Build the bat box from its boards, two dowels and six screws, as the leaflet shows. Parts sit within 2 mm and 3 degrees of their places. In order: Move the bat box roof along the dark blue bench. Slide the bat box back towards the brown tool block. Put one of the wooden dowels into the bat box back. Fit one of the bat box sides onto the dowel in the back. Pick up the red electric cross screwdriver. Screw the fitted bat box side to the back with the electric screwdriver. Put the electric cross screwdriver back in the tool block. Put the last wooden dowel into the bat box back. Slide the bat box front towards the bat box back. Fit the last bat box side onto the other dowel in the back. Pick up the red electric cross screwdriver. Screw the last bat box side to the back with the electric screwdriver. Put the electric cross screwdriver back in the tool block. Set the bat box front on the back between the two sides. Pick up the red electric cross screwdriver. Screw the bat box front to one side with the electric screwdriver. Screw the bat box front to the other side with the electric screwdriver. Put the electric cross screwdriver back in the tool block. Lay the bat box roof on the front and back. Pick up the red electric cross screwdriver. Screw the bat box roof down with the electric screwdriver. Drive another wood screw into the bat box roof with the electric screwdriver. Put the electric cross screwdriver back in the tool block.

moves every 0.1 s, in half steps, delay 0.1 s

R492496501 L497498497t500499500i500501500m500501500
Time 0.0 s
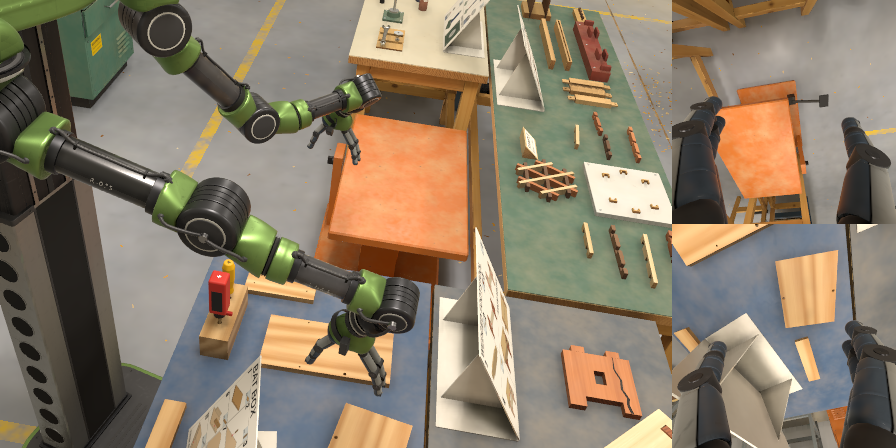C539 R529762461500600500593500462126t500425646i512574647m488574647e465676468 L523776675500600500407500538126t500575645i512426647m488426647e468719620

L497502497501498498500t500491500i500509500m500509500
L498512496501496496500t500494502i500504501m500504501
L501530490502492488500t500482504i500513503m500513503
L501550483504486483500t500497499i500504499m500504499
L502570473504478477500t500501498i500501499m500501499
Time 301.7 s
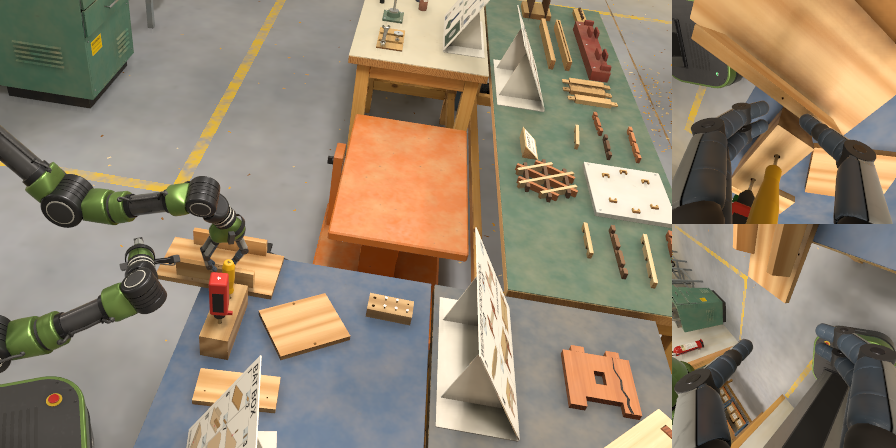C539 R411789551487575564530565430069t500456645i512542646m488542646e344786483 L454801572489599497592511537033t500526645i512475646m488475647e360763577

L497522500
L497524500
L494528500
L494532500t500502501
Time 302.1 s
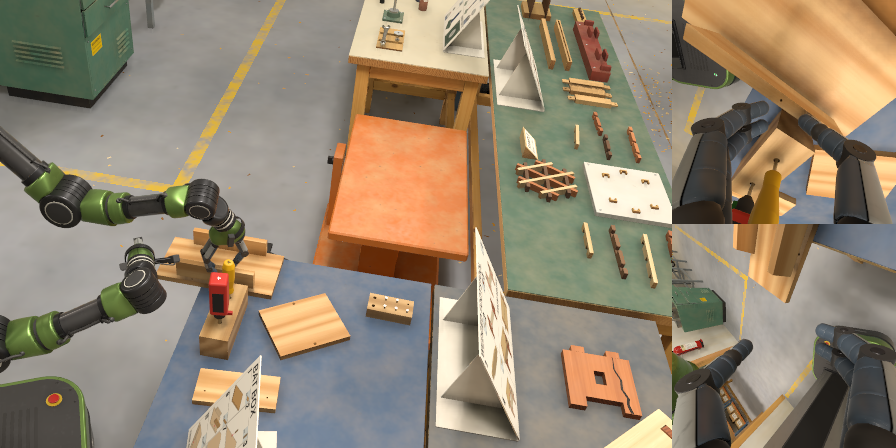C539 R411789551487575564530565430069t500456645i512542646m488542646e344786483 L455804573490599497593510536032t500524644i512475646m488475647e360763578

L493534499
L493536499t500503502
L491540498t500505502
L491542498t500506503
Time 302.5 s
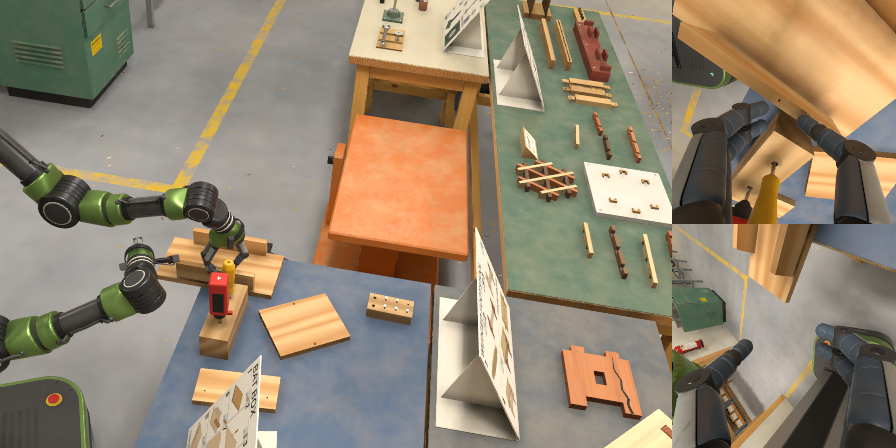C539 R410789551487575564530565430069t500456645i512542646m488542646e344786483 L455805573492600498593508537030t500523644i512475646m488475647e359764578

L491544498
L488542498t500508504
L488540498t500509504
Lt500511504
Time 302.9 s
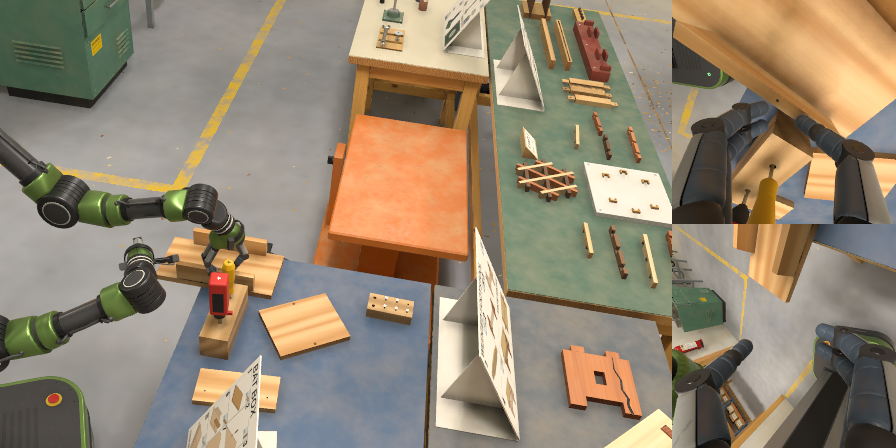C539 R410789551488576564530565430069t500456645i512542646m488542646e344786483 L455806573493600498593507537029t500521643i512475646m488475647e359764578

Lt500512505
Lt500513505
Lt500514505
Lt500515505
Lt500515505
L488540498t500516505
L488542498t500517504
L488546498t500517504
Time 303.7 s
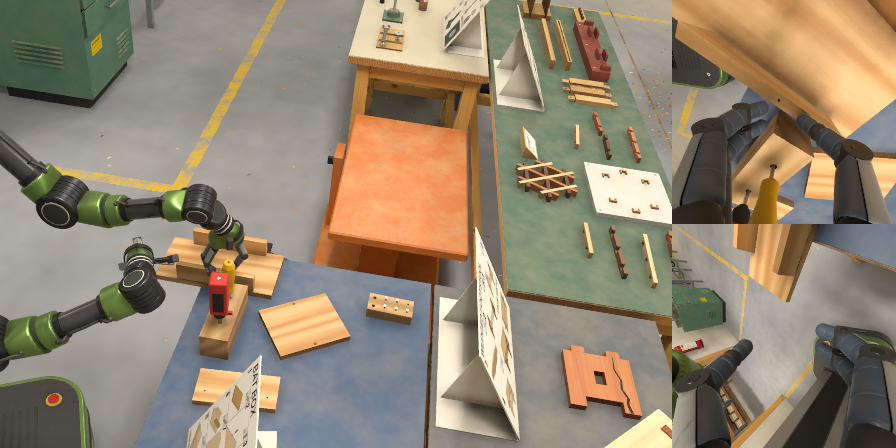C539 R410789551488576564530565430069t500456645i512542646m488542646e344786483 L455806573493600498593507537030t500523645i512475646m488475647e358764577

Lt500518504
L490546497t500518504
L490546497t500519504
hold
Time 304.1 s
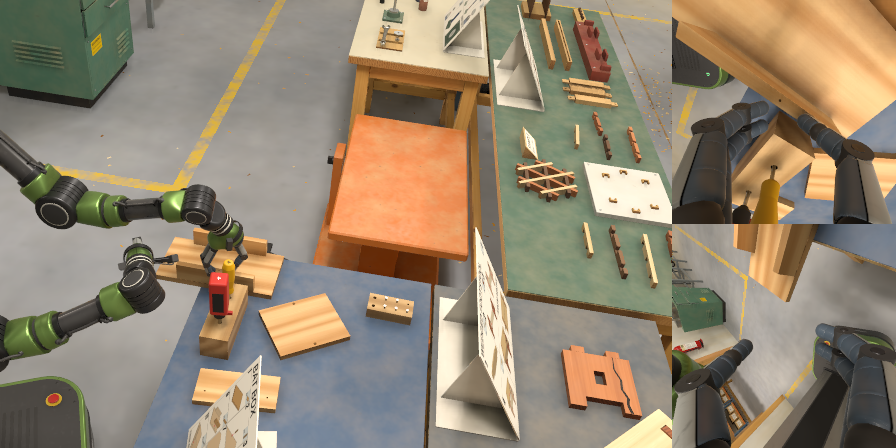C539 R410789551488576564530565430069t500456645i512542646m488542646e344786483 L455807572494600498593506537031t500524645i512475646m488475647e358764577

Lt500519504
Lt500519504
Lt500520504
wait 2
R504502501498502499500t500505500i500495500m500495500 L493542499t500521504
R503502500498504493500 L493536499
R504504498496510486500t500501500i500499500m500499500 L494526500t500521504
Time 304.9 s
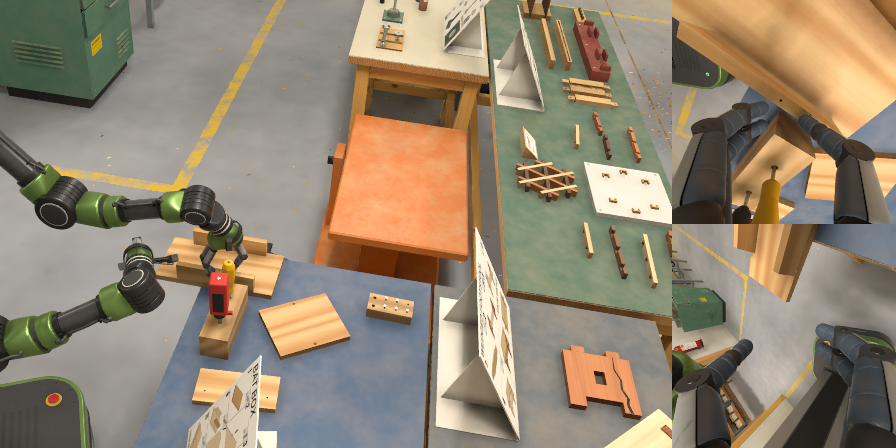C539 R410789551488576564530564430065t500458645i512540646m488540646e343786483 L455807572494600498593506537032t500525645i512475646m488475647e358765577

R508506496494514476500t500509499i500493500m500493500 L494514500t500521504
R514508496493520468500t500502500i500498500m500498500 L497498500t500521503
R519508493491522461500t500508500i500494500m500494500 L500482500
R527510489491524458500t500498500i500501500m500501500 L504468501498502506500
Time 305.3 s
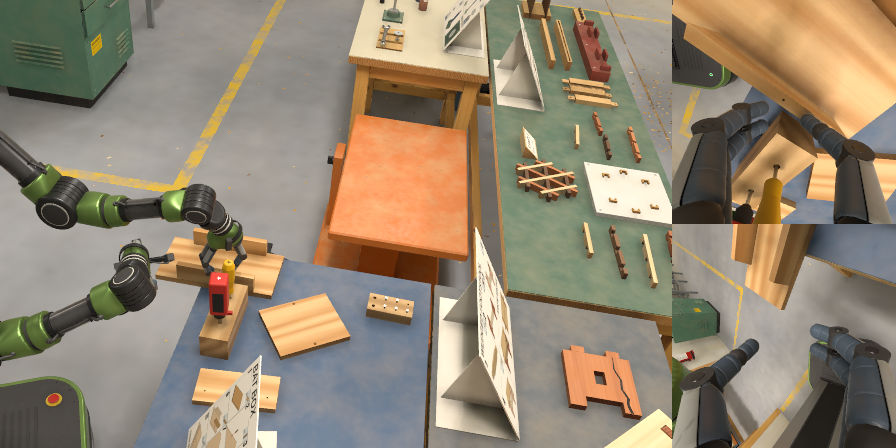C539 R412790550504578562532558425055t500464645i512536646m488536646e337787481 L454806572491600498593509537040t500533648i512475646m488475647e359764577

R531506485489524457500t500497500 L506458500t500508500
R534504482489526457500 L505460497497502503500t500490499
R535502480488526456500 L502474494t500483497
R539502478488526456500 Lt500484497
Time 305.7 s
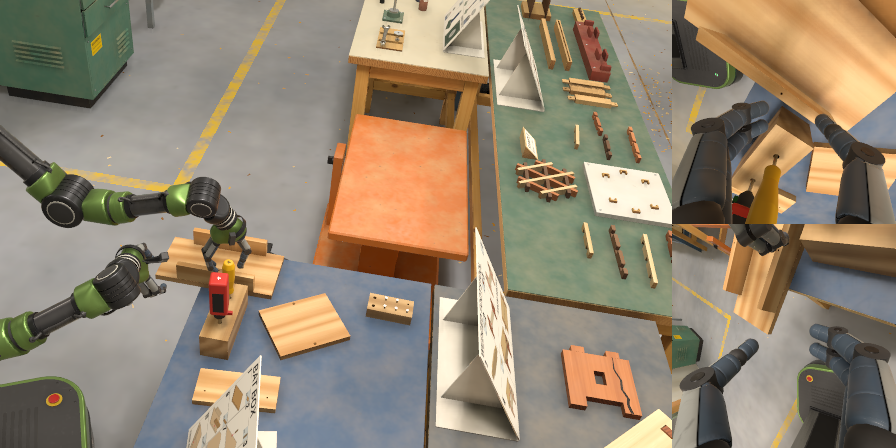C539 R418791548530577556534546418057t500462645i512536646m488536646e329786479 L455800572489599497593511536046t500539648i512475646m488475647e361762577

R543500477488526456500
R543498477489526457500
R543496474489526457500
R540492471488526456500
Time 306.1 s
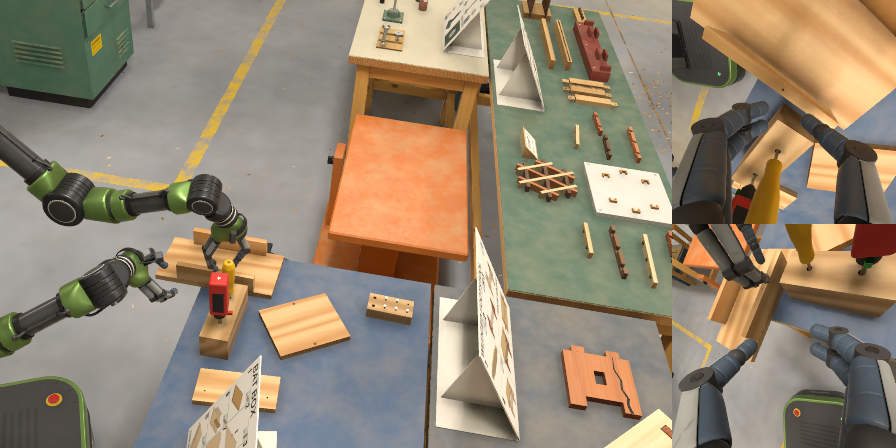C539 R426791544555570545531532411057t500462645i512536646m488536646e323786476 L456800571488599496593512535034t500527645i512475646m488475647e362761577

R539488470488526456500
R534486469487526457500
R533484468487524457500
R530482468487524457500
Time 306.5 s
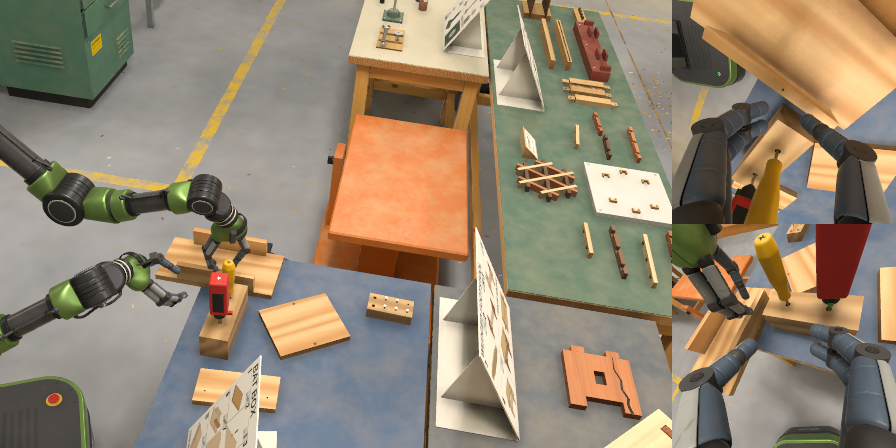C539 R433789539576557531524519405057t500462645i512536646m488536646e317785474 L456800571488599496593512535034t500527645i512475646m488475647e362761577

R527480468487524457500
R523480467488526456500
R519480469488526456500
R513484472488524458500
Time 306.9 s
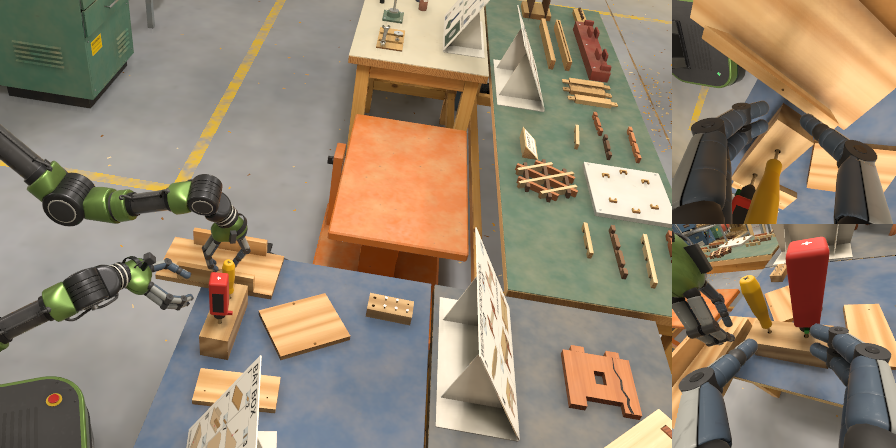C539 R438786533591538516514508401057t500462645i512536646m488536646e313784471 L456800572488599496593512535034t500527645i512475646m488475647e362761577

R510488479489522464500
R504494485491516474500
R501496493494512482500
hold
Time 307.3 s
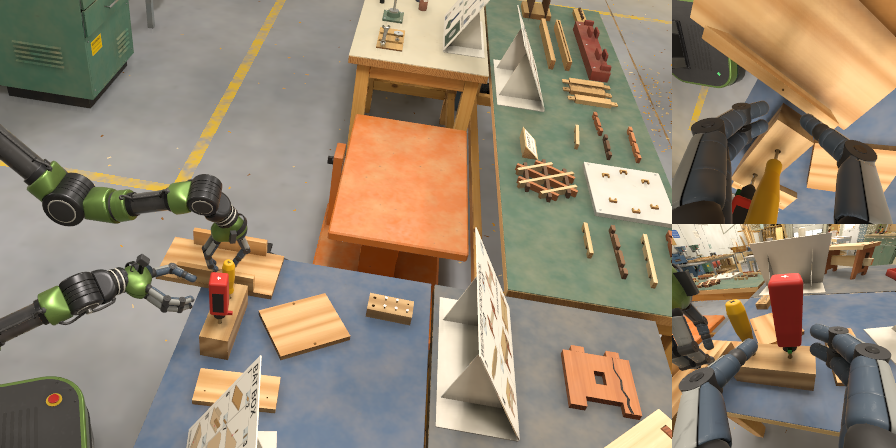C539 R441783529598521503503500400057t500462645i512536646m488536646e312783468 L456800571488599496593512535034t500527645i512475646m488475647e362761577

R498498499500504494500
hold
hold
hold
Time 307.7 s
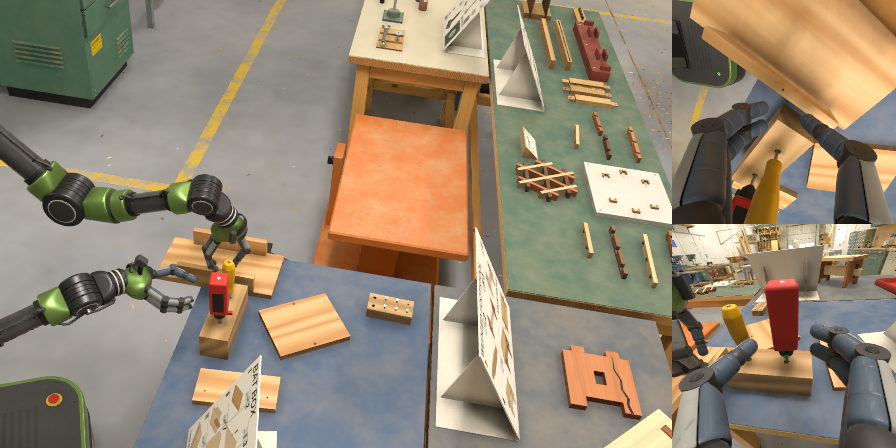C539 R441783529598518501501500400057t500462645i512536646m488536646e312783468 L456800571488599496593512535034t500527645i512475646m488475647e362761577

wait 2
R504502501
R513502500
R531506500
R544508501
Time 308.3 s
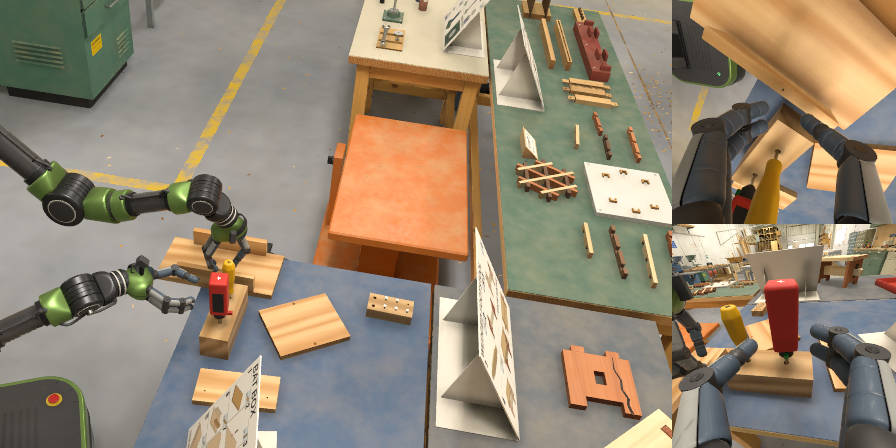C539 R443784529598518501501500400057t500462645i512536646m488536646e313784469 L456800571488599496593512535034t500527645i512475646m488475647e362761577

R555510500
R557510501500498497500
R552510500
R544508501
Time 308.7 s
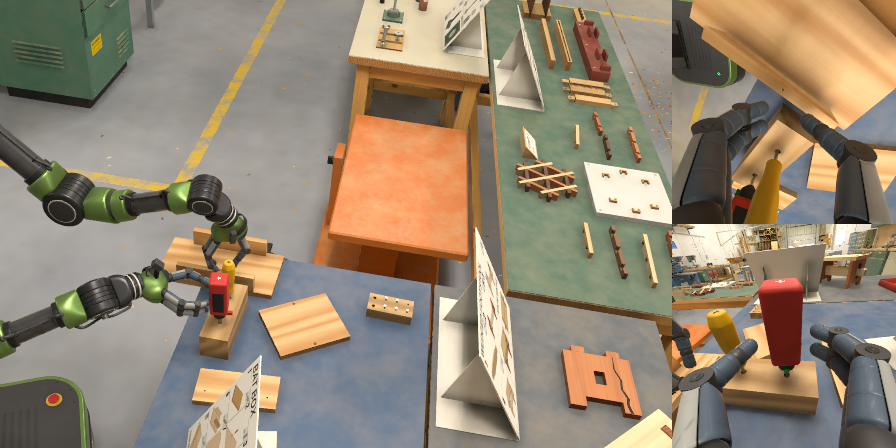C539 R452786529599517501501500400057t500462645i512536646m488536646e319785474 L456800572488599496593512535034t500527645i512475646m488475647e362761577

R531504500500500500500
R518502500
hold
R502500501
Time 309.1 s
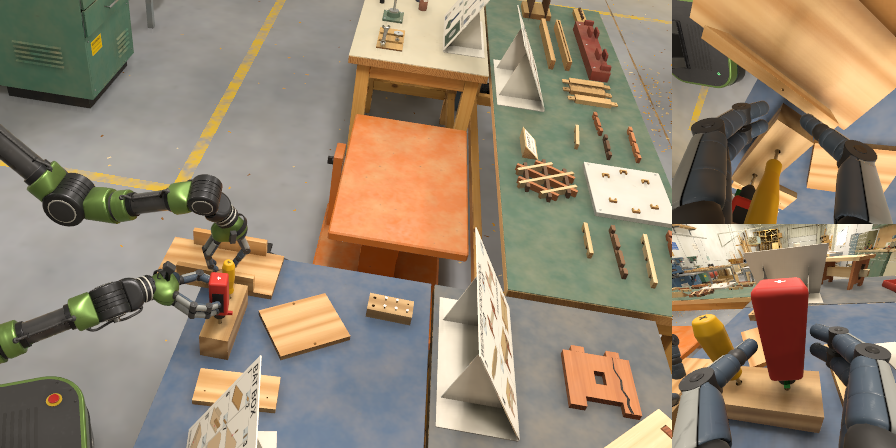C539 R456786529599517501501500400057t500462645i512536646m488536646e323786476 L456800571488599496593512535034t500527645i512475646m488475647e362761577

hold
hold
Rt500505500i500495500m500495500
hold
Rt500505500i500495500
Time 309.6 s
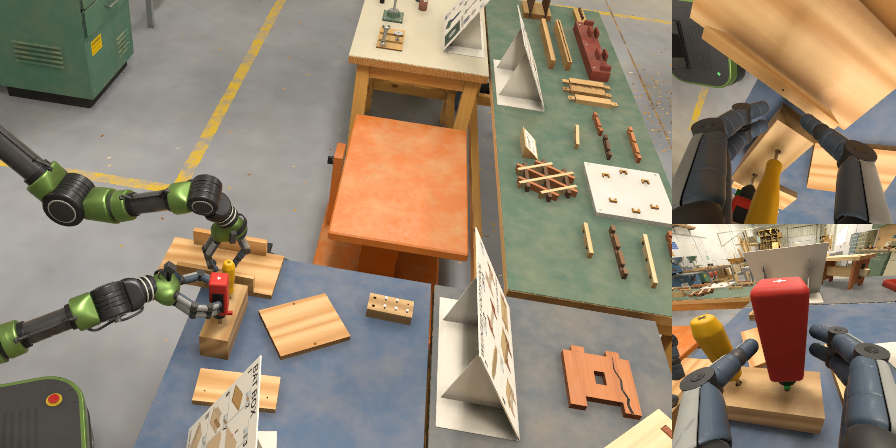C539 R457786529599517501501500400051t500465645i512533646m488533646e323786476 L456800571488599496593512535034t500527645i512475646m488475647e362761577

Rt500505500i500495500m500496500
Ri500495500m500496500
Rt500504500i500495500m500496500
Rt500504500i500495500m500496500
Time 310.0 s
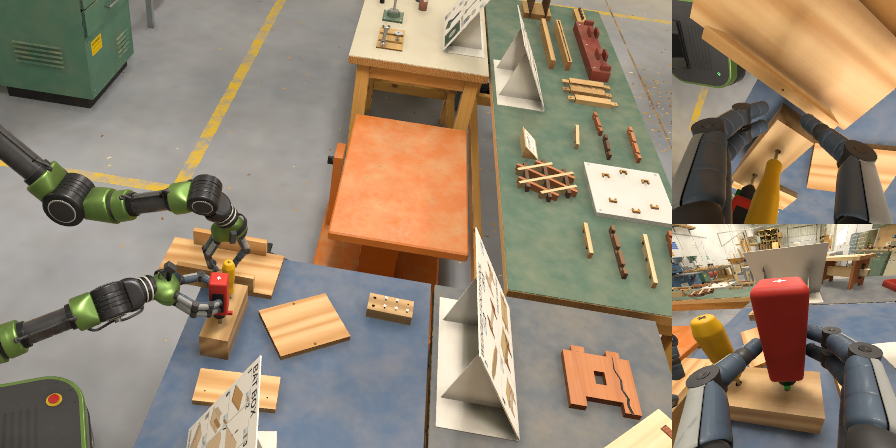C539 R457786529599517501501500400042t500470645i512528647m488529646e323786476 L456800571488599496593512535034t500527645i512475646m488475647e362761577

Rt500504500i500495500m500496500
Rt500499500i500501500m500496500
Rt500505499i500495499
Rt500520494i500485496m500487497
Rt500532486i500475491m500477492
Rt500534484i500472489m500473490
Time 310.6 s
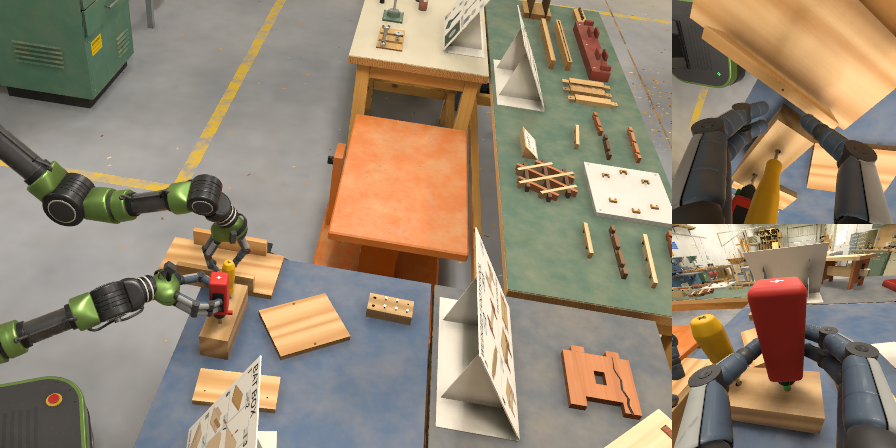C539 R457786529599517501501500400036t500473645i512527647m488526646e323786476 L456800571488599496593512535034t500527645i512475646m488475647e362761577

Ri500470488m500472489
hold
hold
R497494500 L502478504498498499500
R497486500 L505456507497496497500
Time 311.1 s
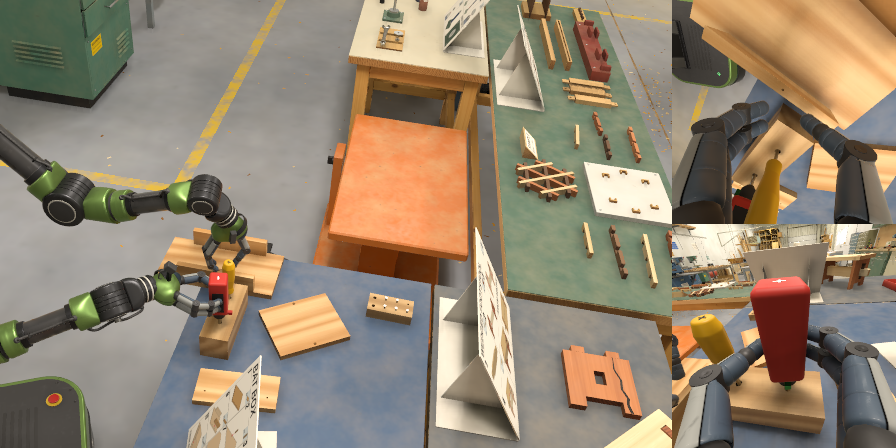C539 R457787529599517501501500400035t500474644i512527647m488526646e323786476 L456799572488599496593512536034t500527645i512475646m488475647e362761577

R497474500 L512422510494494498500
R497458500 L514402512491492498500
R497442500 L514402512491492498500
R497430500 L511416512494492498500
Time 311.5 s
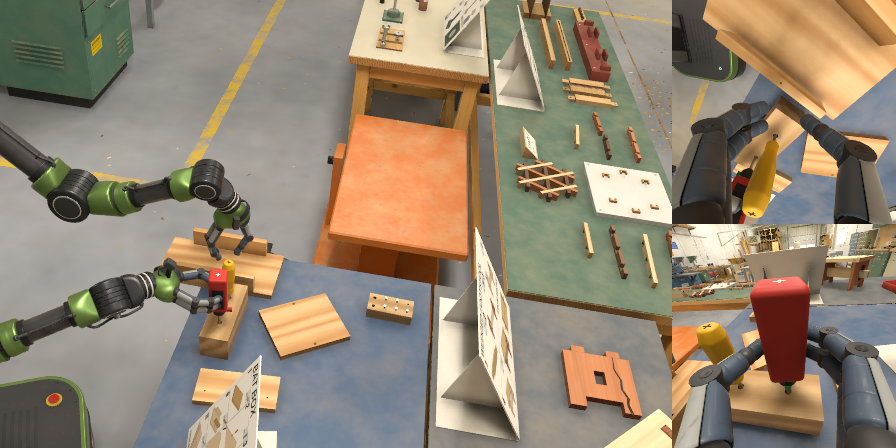C539 R456782529599517502502500400035t500474644i512527647m488526646e324786476 L458786573490599492591512539034t500527645i512475646m488475647e366757578

R498420499 L506448508
R500414497501502498500 L502472504
R506410490502504494500
R512408479503508490500
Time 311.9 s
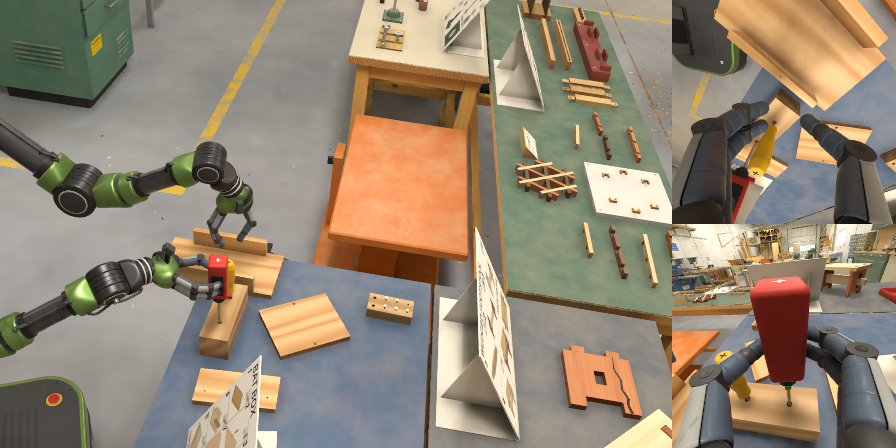C539 R457769529599516501501500400035t500474644i512527647m488526646e327786477 L459780574491599491591512541034t500527645i512475646m488475647e368755579

R523402464506514484500
R529400454508518478500
R533406449509520477500
R531416451509520477500
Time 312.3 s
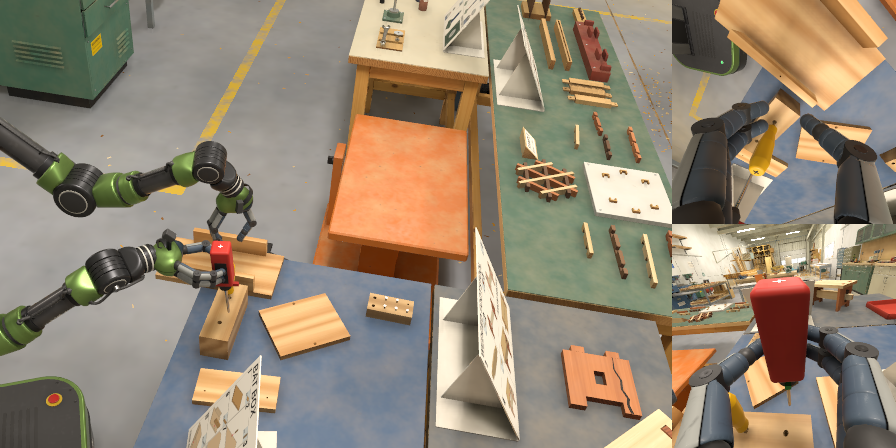C539 R462753522600507493493505400035t500474644i512527647m488526646e331787480 L459780574491599491591512541034t500527645i512475646m488475647e368755579

R524436460507516482500
R516454472503512487500
R507474485501506493500
hold
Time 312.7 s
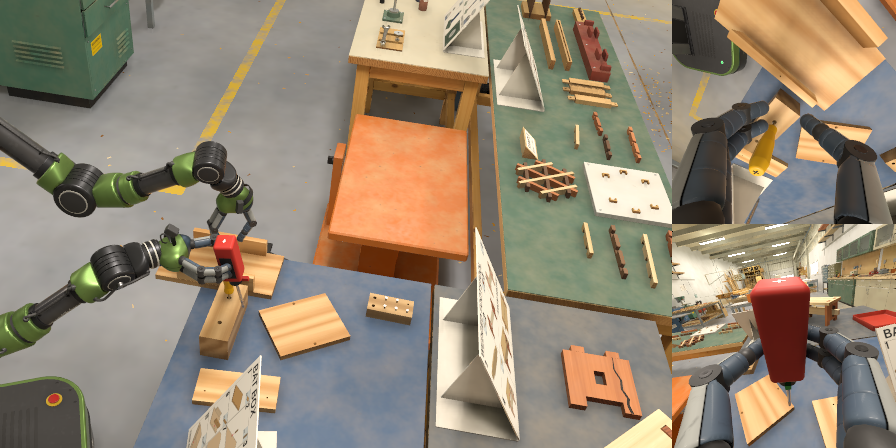C539 R465745516599499486486509401035t500474644i512527647m488526646e335787481 L459780574491599491591512541034t500527645i512475646m488475647e368755579

hold
hold
hold
B501502500
Rt500531486m500471488 B505508500
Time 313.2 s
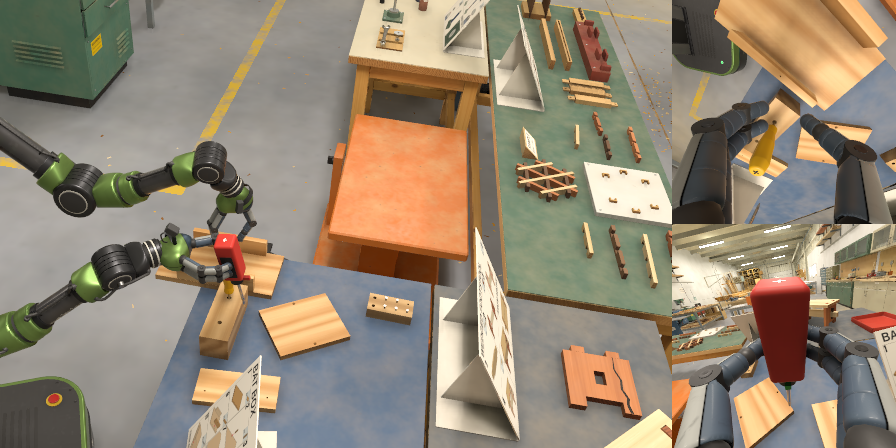C539 R466744516599499485486509401035t500474644i512527647m488526646e335787481 L459780574491599491591512541034t500527645i512475646m488475647e368755579

L497498503 B511516500
B517525500
L499500510497500500500 B522534500
L499500507 B527542500
